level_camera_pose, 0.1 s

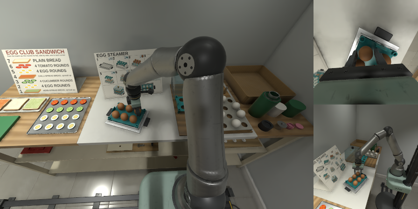R -115 571 446, 0 100 0, 22 0 -98, 51. Base. Head -2 49. Camera 627, 0 76 65, 100 0 0
R471643361500600500522500402051 B500500500 E500500

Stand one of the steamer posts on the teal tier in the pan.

R472638361 E499500
